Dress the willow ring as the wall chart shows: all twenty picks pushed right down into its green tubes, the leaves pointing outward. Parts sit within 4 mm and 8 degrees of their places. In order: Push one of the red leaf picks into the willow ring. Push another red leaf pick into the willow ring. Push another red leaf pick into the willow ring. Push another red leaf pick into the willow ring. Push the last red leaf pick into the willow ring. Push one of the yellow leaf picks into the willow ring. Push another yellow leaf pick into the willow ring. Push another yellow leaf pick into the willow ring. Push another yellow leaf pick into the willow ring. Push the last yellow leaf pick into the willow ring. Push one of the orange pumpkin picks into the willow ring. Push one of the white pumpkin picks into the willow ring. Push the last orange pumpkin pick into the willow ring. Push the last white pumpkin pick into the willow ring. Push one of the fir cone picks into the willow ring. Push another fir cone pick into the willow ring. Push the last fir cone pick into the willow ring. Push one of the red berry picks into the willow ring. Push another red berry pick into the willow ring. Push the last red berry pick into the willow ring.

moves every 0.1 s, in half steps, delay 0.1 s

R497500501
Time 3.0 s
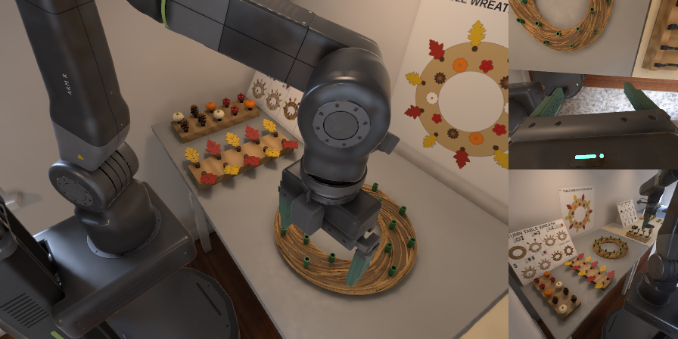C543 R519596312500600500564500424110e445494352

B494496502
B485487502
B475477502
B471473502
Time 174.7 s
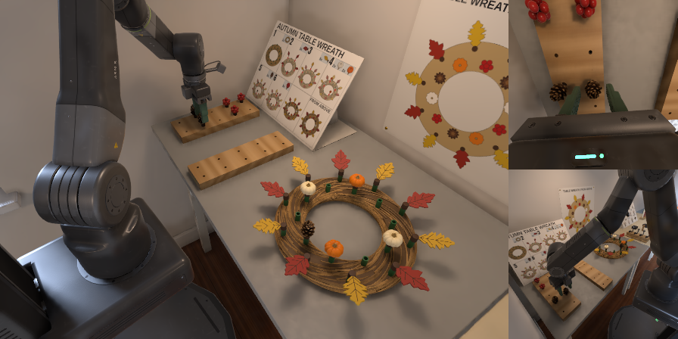C543 R451643469500600500552500415046e424515413

hold
hold
R497502501
R497502501500500500460
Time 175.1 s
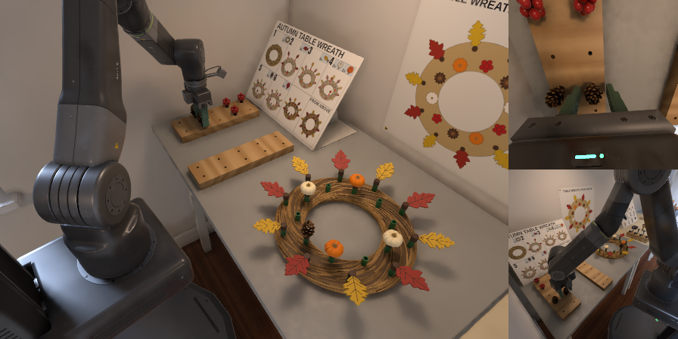C543 R451645469500600500552500415046e424516414

R497502501500500500460
R497502501500500500460
R497502501500500500460
R498502499500500500490
R498502499501500498490
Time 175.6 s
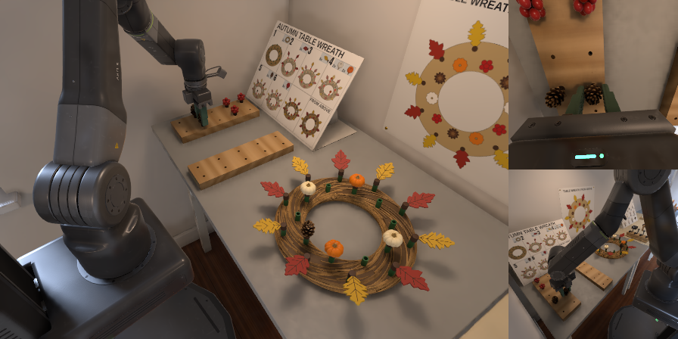C543 R451645469500600500552500415031e425516414

R496502500501500498490
hold
hold
hold
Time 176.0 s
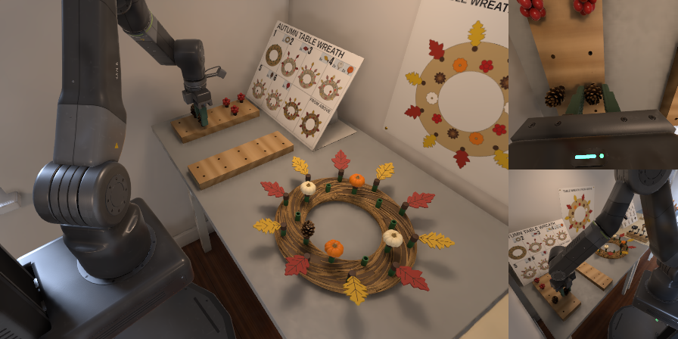C543 R451645469500600500552500415031e424516414

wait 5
R497504501
hold
hold
R497492501
R497480501
R497466501
R498454499
R503438495
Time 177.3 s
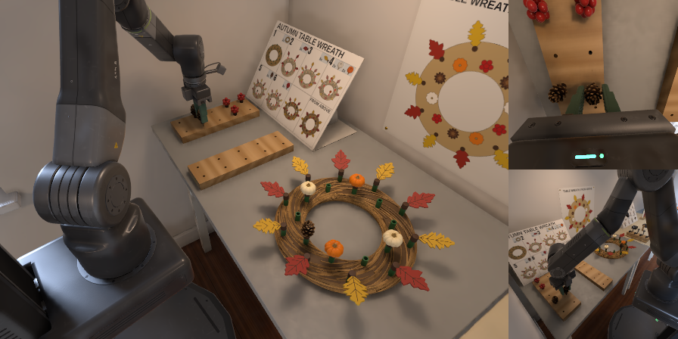C543 R451639469500600501552500415031e424512409

R512428488
R527424474
R545430457
R562452441
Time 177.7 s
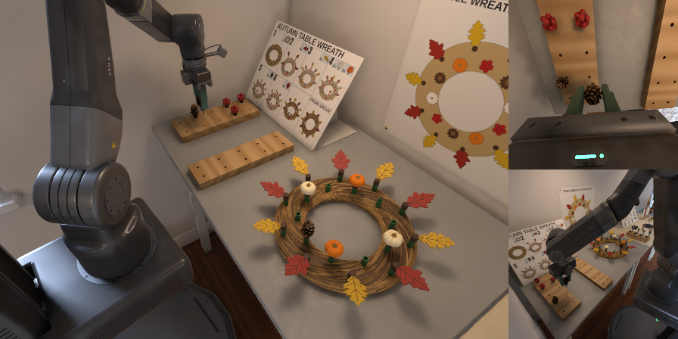C543 R456624465500600501552501415031e426504397

R573478434
R578494430
R578500430498500499500
R576502429
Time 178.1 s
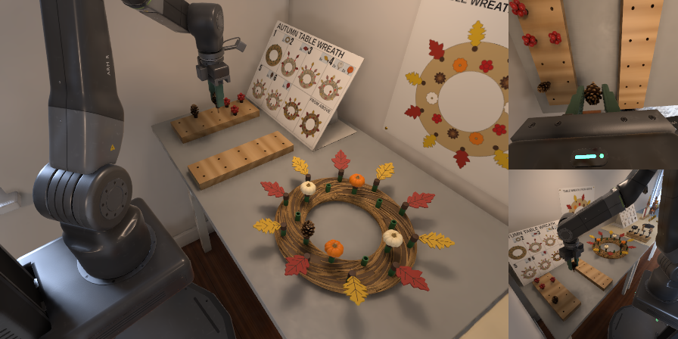C543 R472619451500600501552501415031e432501388

R577502428
R579502429
R579502429
R578500430
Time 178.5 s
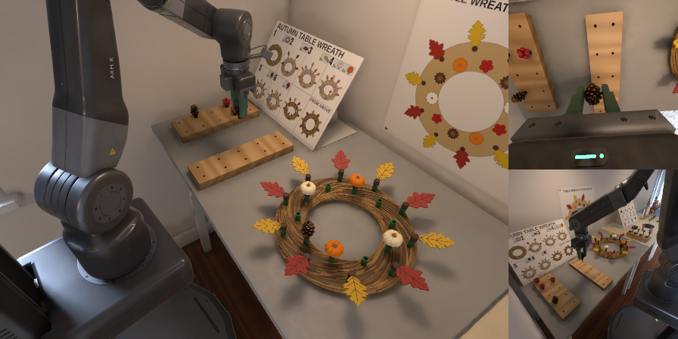C543 R490619436499600501552501415031e439500382

R578500430
R578502430
R578502430
R579500429
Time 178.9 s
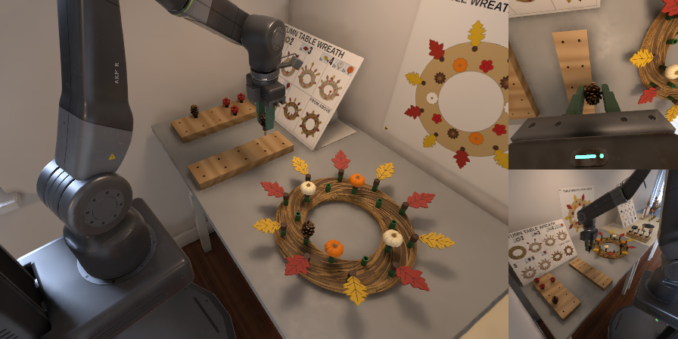C543 R508619420499600501552501415031e447500378

R577500428
R578502430
R578504430
R578508430
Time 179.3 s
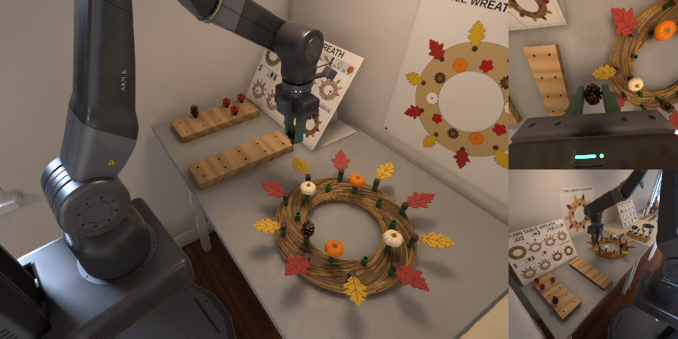C543 R525619405500600501552501415031e456502374

R574518433
R560540443
R545558457
R526554476
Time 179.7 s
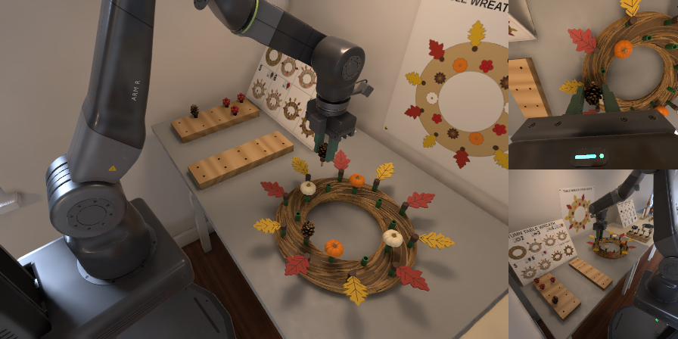C543 R541625391499600500552501415031e468507372

R508538491
R498520499
hold
hold
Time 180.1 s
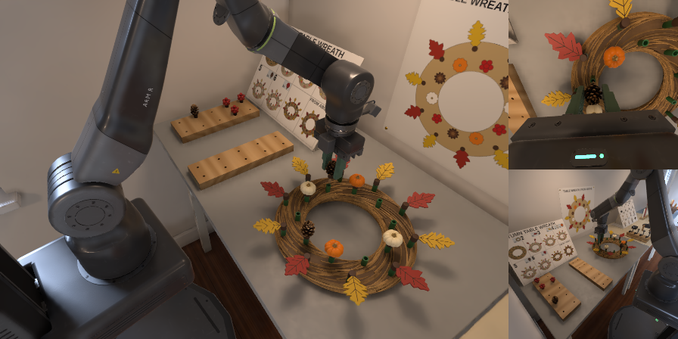C543 R543632389500600500552500415031e472510373

hold
hold
hold
R496498502
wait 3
R496502500
R496506500
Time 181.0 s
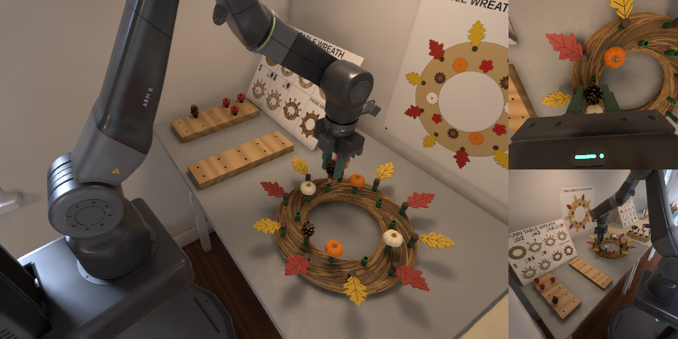C543 R543632390500600500552500415031e471510373

R496510500
R496510500
R496510500
R496510500
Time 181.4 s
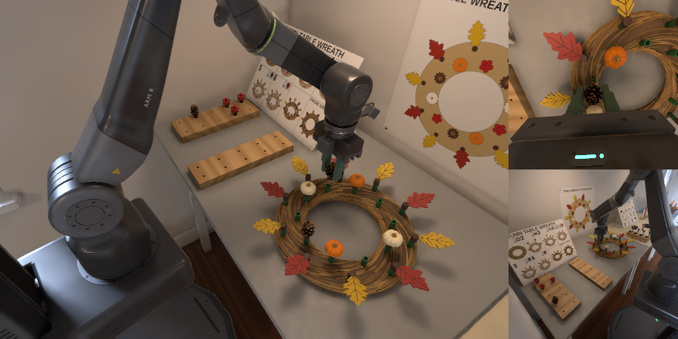C543 R543633389500600500552500415031e472510374

R497510501
R497510501
R497510501
R496510500
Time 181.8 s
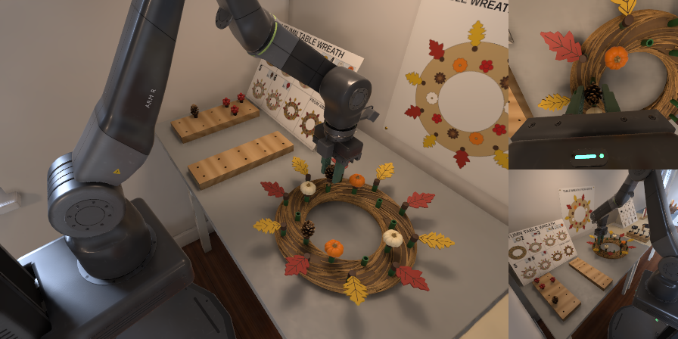C543 R543636389500600500552500415031e473511374

R496510500
R497510501
R497512501
R497510501
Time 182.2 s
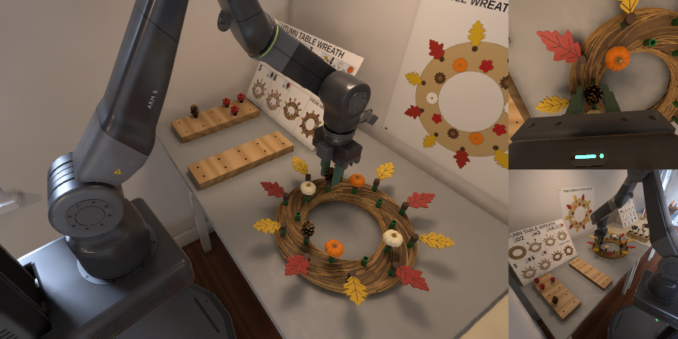C543 R543638389500600500552500415031e475512375

R496508500500500500515
hold
hold
hold
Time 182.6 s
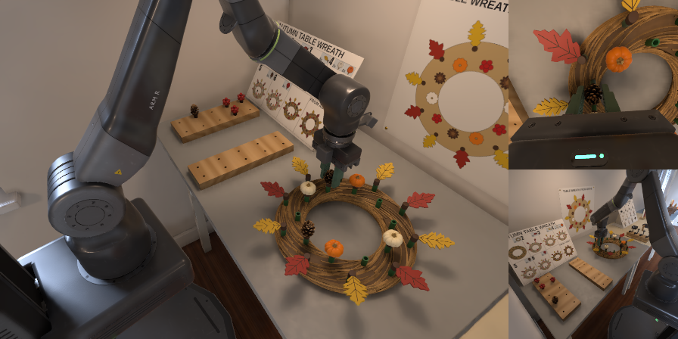C543 R543639389500600500552500415031e475513375

hold
hold
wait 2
R497488501
R497474501
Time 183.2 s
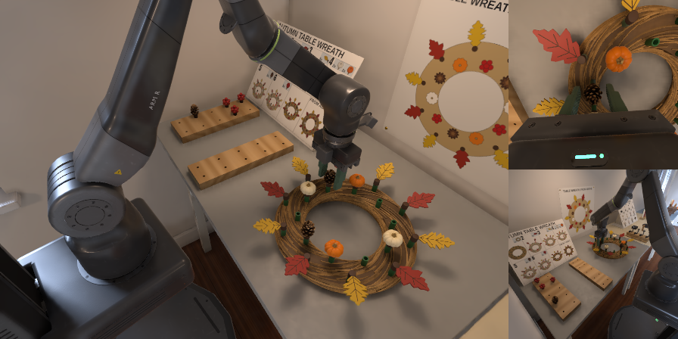C543 R543638389500600500552500415046e475512375

R497456501
R492444505
R475448522
R455460543
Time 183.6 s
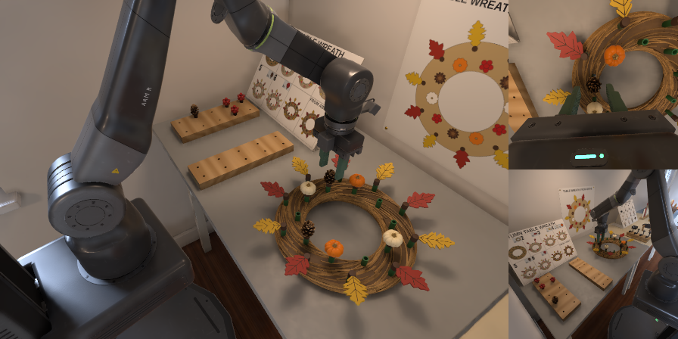C543 R541628391500600500552500415046e468507373

R435476561
R421490571
R416498575
R416500575
